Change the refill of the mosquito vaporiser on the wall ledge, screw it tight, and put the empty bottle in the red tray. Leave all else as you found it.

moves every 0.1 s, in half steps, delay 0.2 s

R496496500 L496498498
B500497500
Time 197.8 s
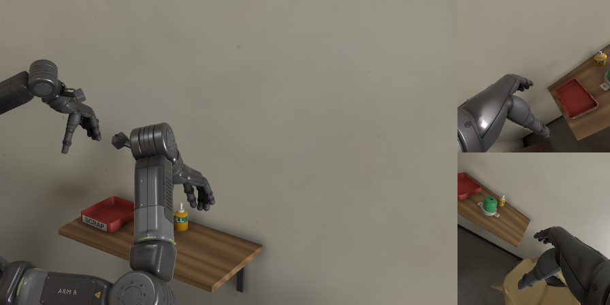C523 R484687606500600500556500583096t515488623i521606624m504606625r487607622l472604602e472689526 L414691711500600500444500417096t515512623i521394624m504394625r487393622l472396602e329678695

B500489500
R499498497 B500478500
B500466500
B500457500
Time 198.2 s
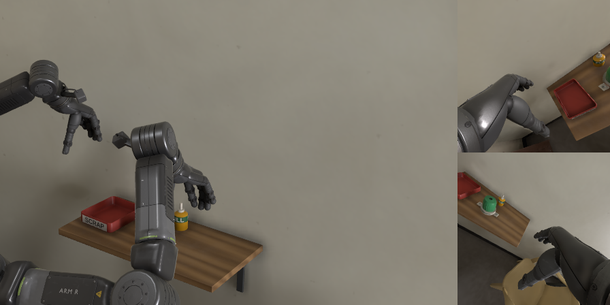C523 R486686604500600499556500583096t515488623i521606624m504606625r487607622l472604602e476689524 L416691709500600499444500417096t515512623i521394624m504394625r487393622l472396602e333678693

R506502494 L505496496 B500450501
B500447501
B500443501
B500443500
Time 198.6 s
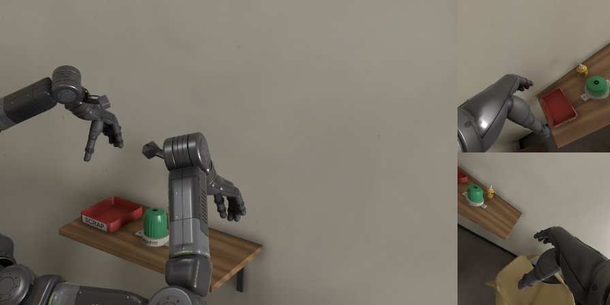C523 R505687591500600500556500583096t515488623i521606624m504606625r487607622l472604602e493689512 L435691696500600500444500417096t515512623i521394624m504394625r487393622l472396602e350678681

B500446500
B500449500
B500456501
B500464500
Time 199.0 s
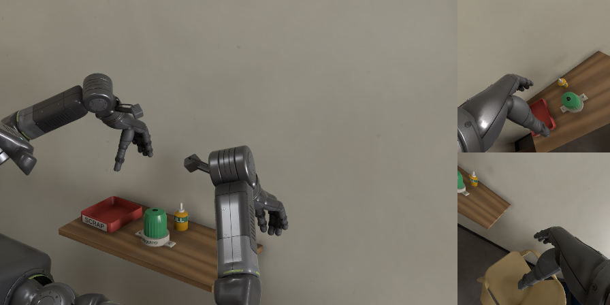C523 R523687579500600500556500583096t515488623i521606624m504606625r487607622l472604602e509689502 L453691684500600500444500417096t515512623i521394624m504394625r487393622l472396602e366678671

B500474500
B500484500
hold
hold
